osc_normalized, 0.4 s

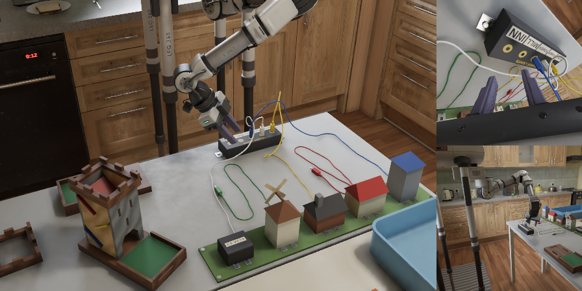R 588 -105 83, 21 55 -81, -78 59 20, 40. Base. Camera 1677 -572 843, -77 30 -56, 37 93 -2

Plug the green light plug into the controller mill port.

[0.176, -0.106, 0.047, -0.234, 0.312, -0.222, 0.27, 0.000, 0.000, 0.000]
